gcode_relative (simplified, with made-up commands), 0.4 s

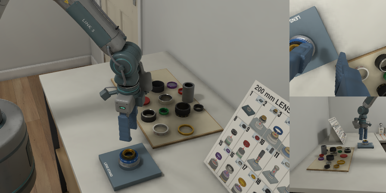R 477 -214 97, 7 8 -99, 63 77 11, 48. Base. Camera 172 -1038 757, 33 78 -53, 92 -40 0

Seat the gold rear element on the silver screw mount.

G91 G1 X41.7 Y97.8 Z2.2 A0.2 B0.1 C-8.2 S47.5
